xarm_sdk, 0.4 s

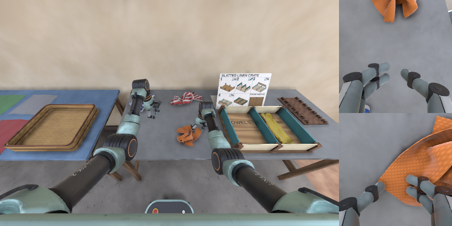R 600 -212 26, -1 1 -100, -19 98 2, 38, tips 0 -28 146, 12 27 147, -12 27 147. L 629 98 157, -1 -22 -98, -94 34 -6, 19, tips 0 18 146, 12 -18 146, -12 -18 147. Base. Head 0 48. Camera 131 0 732, 67 0 -74, 0 -100 0
right.set_servo_cartesian([600.4, -212.3, 26.0, 179.1, -0.2, -169.2])
right.set_gripper_position(254)
right.move_thumb(0.0, -27.7, 145.9)
right.move_index(11.5, 27.1, 146.6)
right.move_middle(-11.5, 27.0, 146.9)
left.set_servo_cartesian([628.8, 97.7, 157.2, -176.3, -12.0, -110.7])
left.set_gripper_position(125)
left.move_thumb(0.0, 18.0, 145.7)
left.move_index(11.5, -17.6, 146.4)
left.move_middle(-11.5, -17.6, 147.0)
base.move(0.0, 0.0, 0.0)
head.move(0.0, 48.0)

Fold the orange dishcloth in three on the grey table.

right.set_servo_cartesian([600.3, -212.4, 16.2, 179.1, -0.1, -169.2])
right.set_gripper_position(255)
right.move_thumb(0.0, -27.8, 145.9)
right.move_index(11.5, 27.0, 146.5)
right.move_middle(-11.5, 27.1, 146.8)
left.set_servo_cartesian([628.8, 97.7, 157.1, -176.3, -12.0, -110.7])
left.move_thumb(0.0, 18.9, 145.8)
left.move_index(11.5, -17.7, 146.4)
left.move_middle(-11.5, -18.0, 146.8)
base.move(-0.2, -0.2, 0.0)
